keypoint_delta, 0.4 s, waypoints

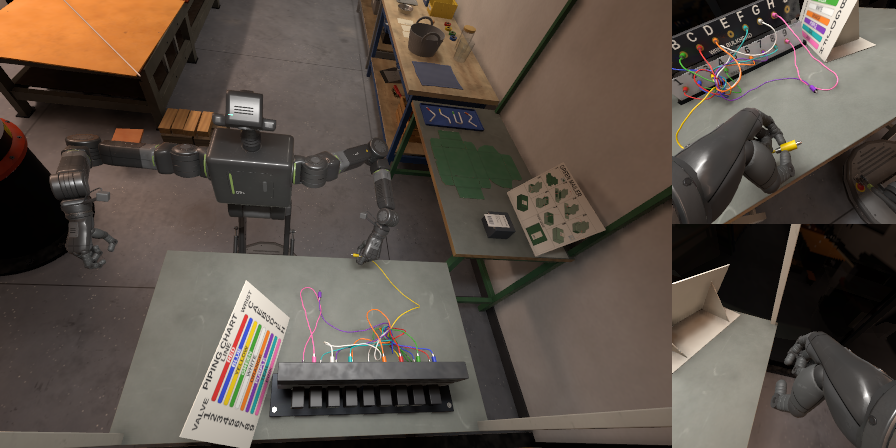R -537 893 432, 36 93 -6, -15 -1 -99, 15, tips 17 26 106, 17 68 108, 7 43 74, -10 40 66, -22 39 60. L 266 1139 629, -35 94 5, 10 -2 99, 2, tips 18 -34 106, 19 -57 108, 6 -45 63, -10 -43 56, -22 -42 51. Base. Camera 2057, 12 81 57, 99 -15 0

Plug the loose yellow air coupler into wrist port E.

R500500500501500503499500494t500500500i500501500m500500499r500500499l500500500 L500465461492498476504500486t500492495i501509494m500500500r500500501l500500500 B500500499
